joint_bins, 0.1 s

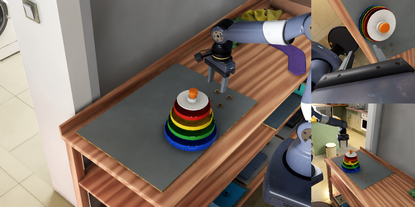R joints 10 16 93 0 70 108, 436 -68 315, 1 -1 -100, 88 -47 2, 59. Torso joints 524. Base. Camera 63 1135 1280, 35 -67 -65, -89 -46 0

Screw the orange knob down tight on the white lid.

128 128 128 128 128 128 138 128 128 128 128
